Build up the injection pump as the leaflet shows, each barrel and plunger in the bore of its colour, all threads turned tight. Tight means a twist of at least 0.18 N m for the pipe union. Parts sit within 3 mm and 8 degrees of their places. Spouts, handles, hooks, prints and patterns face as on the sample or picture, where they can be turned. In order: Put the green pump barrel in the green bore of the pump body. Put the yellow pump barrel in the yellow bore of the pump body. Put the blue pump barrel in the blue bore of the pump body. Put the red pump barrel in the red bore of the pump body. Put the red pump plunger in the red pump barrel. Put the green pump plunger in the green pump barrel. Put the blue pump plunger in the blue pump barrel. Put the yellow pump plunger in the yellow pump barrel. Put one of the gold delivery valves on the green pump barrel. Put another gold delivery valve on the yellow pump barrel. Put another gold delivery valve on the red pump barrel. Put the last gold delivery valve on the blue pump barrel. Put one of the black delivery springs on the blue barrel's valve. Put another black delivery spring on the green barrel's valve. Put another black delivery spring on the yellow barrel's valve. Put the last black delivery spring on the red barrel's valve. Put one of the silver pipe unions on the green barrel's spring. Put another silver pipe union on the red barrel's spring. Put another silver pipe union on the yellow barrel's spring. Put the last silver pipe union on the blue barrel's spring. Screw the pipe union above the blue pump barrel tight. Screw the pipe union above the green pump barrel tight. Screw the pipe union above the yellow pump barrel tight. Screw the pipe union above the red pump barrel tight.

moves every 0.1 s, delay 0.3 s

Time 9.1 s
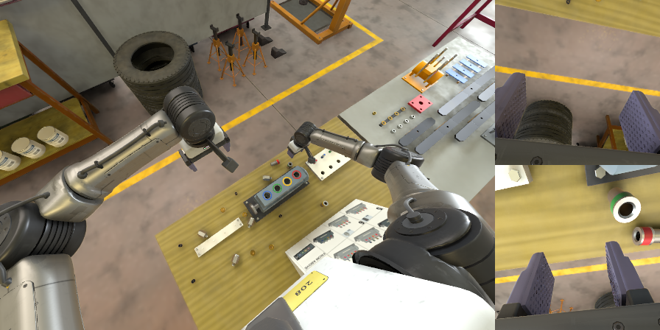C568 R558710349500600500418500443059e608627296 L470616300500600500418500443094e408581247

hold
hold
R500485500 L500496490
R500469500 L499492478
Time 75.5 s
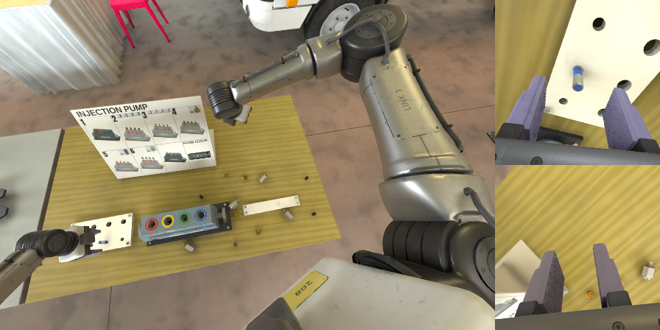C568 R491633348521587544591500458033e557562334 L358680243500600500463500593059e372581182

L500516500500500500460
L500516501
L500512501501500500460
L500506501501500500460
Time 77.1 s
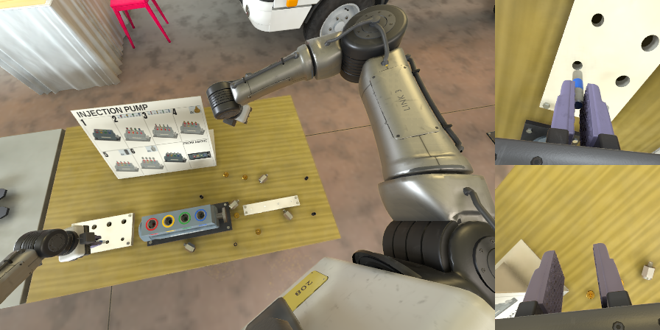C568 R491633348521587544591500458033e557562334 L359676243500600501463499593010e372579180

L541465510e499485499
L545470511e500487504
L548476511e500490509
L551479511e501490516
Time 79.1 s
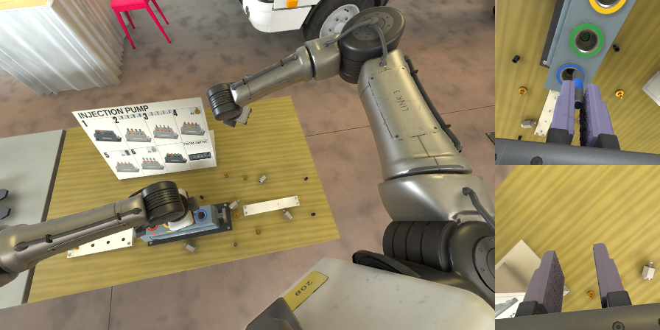C568 R491634348521587544591500458033e556563334 L453644264500600500463500593010e387568226

hold
L499502500
L499505499
L499512499
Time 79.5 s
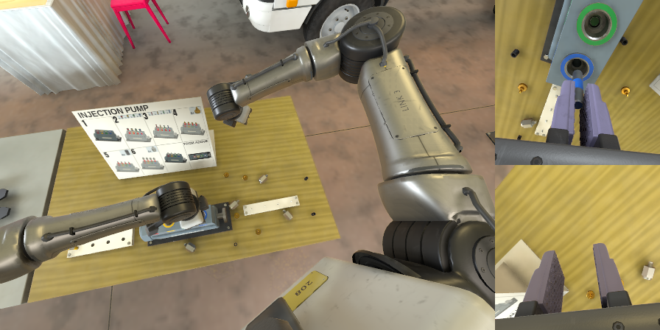C568 R491634348521587544591500458033e556562334 L457647265500600500463500593010e390571230

L499517499
L500519500
L500518500
L500516500
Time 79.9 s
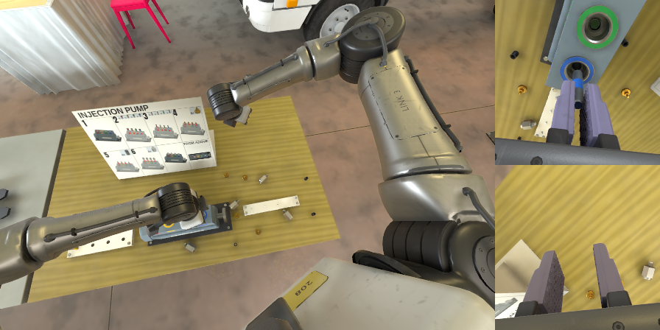C568 R491634348521587544591500458033e556562334 L457649265500600500463500593010e389572230

L500514500
L500509500
hold
hold
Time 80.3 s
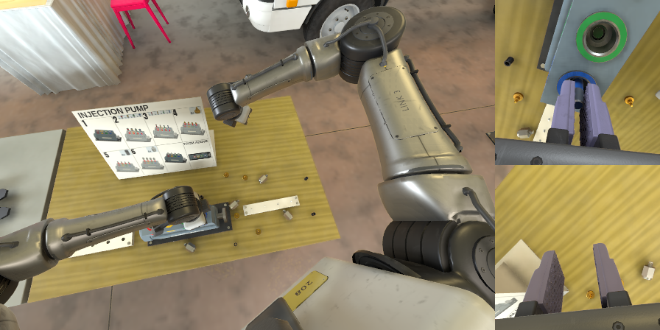C568 R491634348521587544591500458033e556562334 L457657265500600500463500593010e390578230

hold
L500499500500500500510
hold
hold
hold
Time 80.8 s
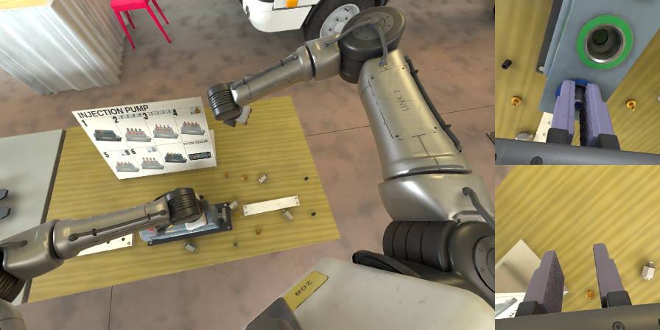C568 R491634348521587544591500458033e556562334 L457659265500600500463500593010e391579230

hold
hold
hold
hold
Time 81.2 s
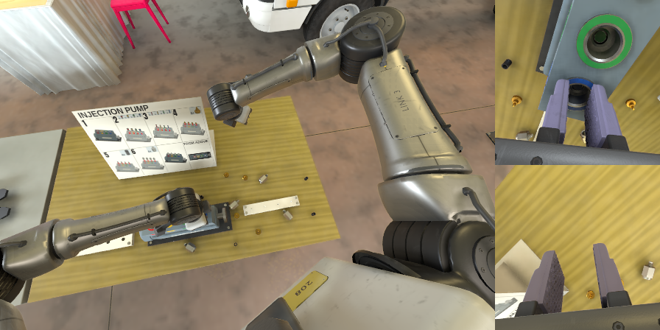C568 R491634348521587544591500458033e556562334 L457659265500600500463500593020e391579230

hold
L500497500500500500539
L496494499
L478493495
L457493491
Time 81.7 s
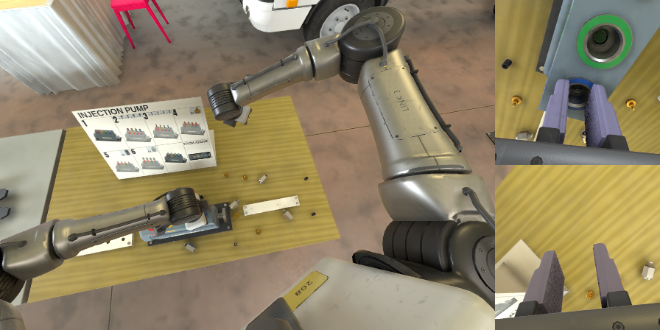C568 R491634348521587544591500458033e556562334 L457659265500600500463500593020e391579230

L444495488e473484457
L443497487e475484455
L444500488e480488457
L444501488
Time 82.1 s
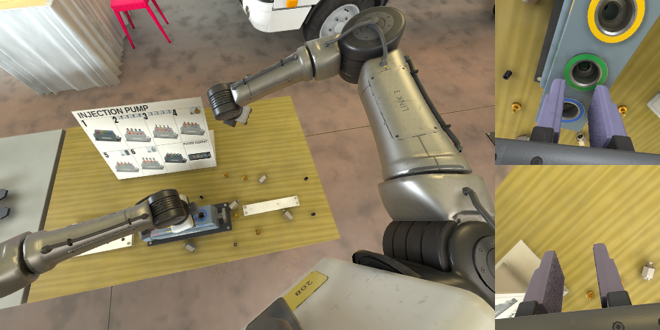C568 R491634348521587544591500458033e556562334 L448657263500600500463500593027e385576223

L443501488
L443502487
L444503487
L444503488e494495469
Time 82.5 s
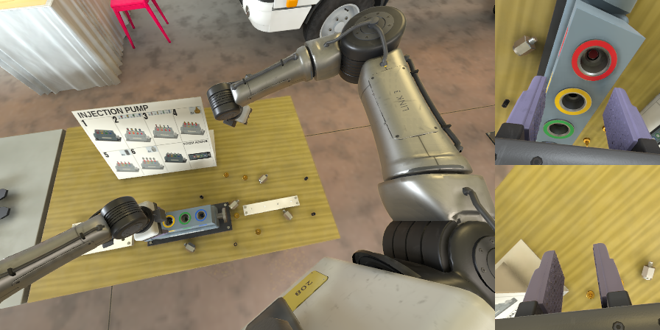C568 R491634348521587544591500458033e556562334 L422656257500600500463500593059e376571205

L444504488
L443505488
L444506488
L444507488
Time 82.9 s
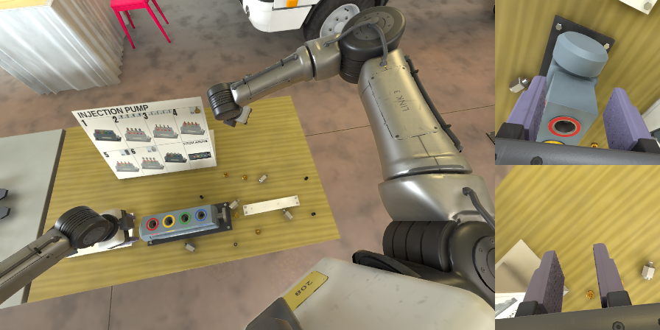C568 R491634348521587544591500458033e556562334 L399657252500600500463500593059e372569189

L444508488e499501489
L444509488e500504493
L444510488e500507496
L445512488
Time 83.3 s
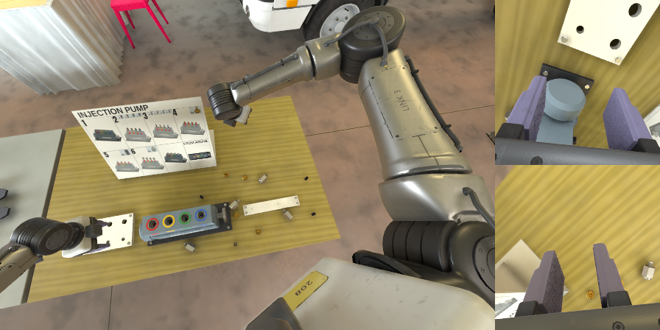C568 R491634348521587544591500458033e556562334 L376660247500600500463500593059e371570179

L446516489
L448519489
L450524489
L455529490
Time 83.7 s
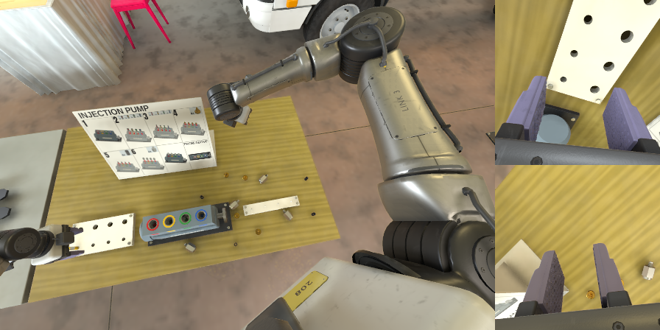C568 R491634348521587544591500458033e556563334 L353665242501600500463500593059e371572177

L467532494
L481531497
L493520499e504515514
hold
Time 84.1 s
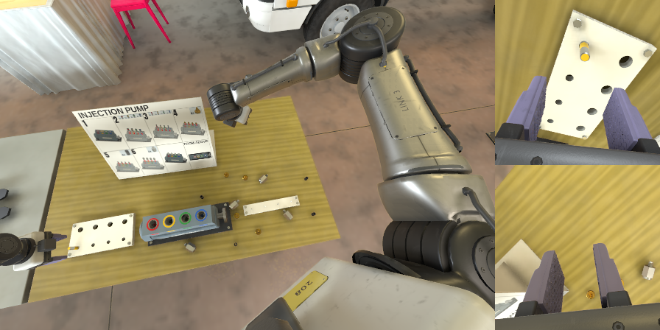C568 R491634348521587544591500458033e556563334 L333675238501600500463500593059e373582182

hold
L500500500
L501502500499500500460
L501510501499500500460
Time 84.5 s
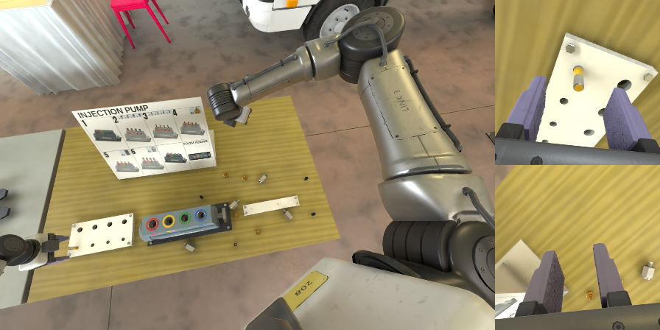C568 R491634348521587544591500458033e556562334 L330681237500600500464500593059e375588188

L500517502500499501460
L501518501500499500460
L501512501500500500460
L499506501500500500462
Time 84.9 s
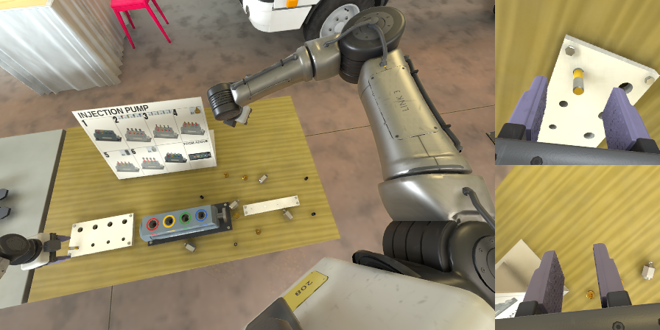C568 R491634348521587544591500458033e556562334 L329684237500600499463501593053e375589188

hold
hold
hold
hold
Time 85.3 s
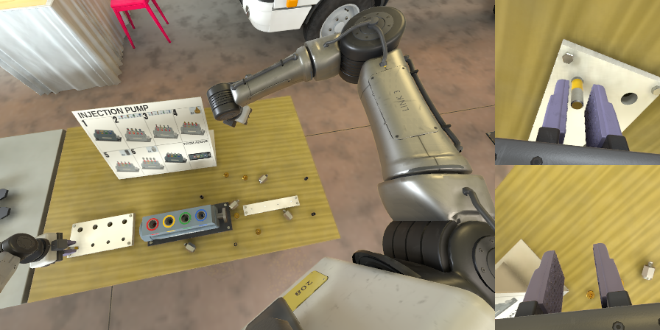C568 R491634348521587544591500458033e556562334 L330688238500600500463500593015e377594191

hold
L500485500
L501469500
L507454501500499500500e488461478
L515449503500498500500e489458476
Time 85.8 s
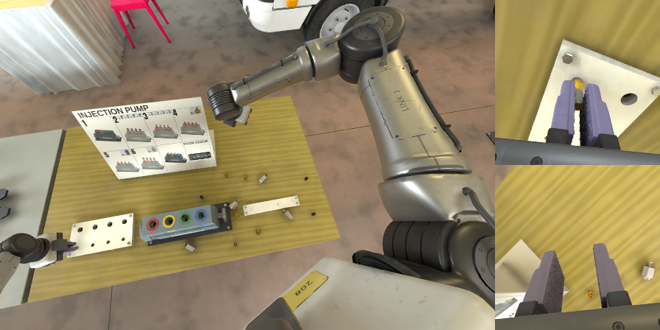C568 R491634348521587544591500458033e556562334 L330688238500600499463500593010e377594191

L528451506500498500500e492460474
L538458508500497499500e495468477
L547465510500497499500
L551470511500497499500
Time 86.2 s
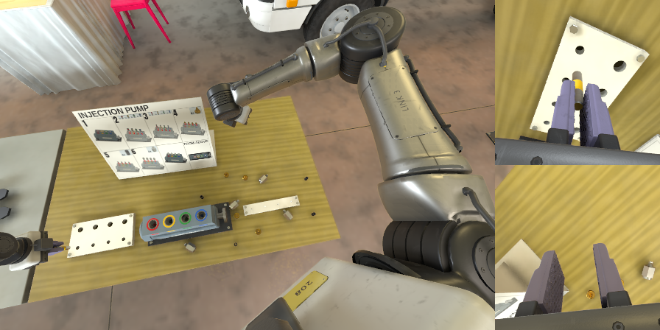C568 R491634348521587544591500458033e556562334 L334670239499600500461500592010e373581183

L554476512500497500500
Re500499500 L555480512500497500500e500486498
L557484513500497499500e500488504
L557486513500497499500e500491508
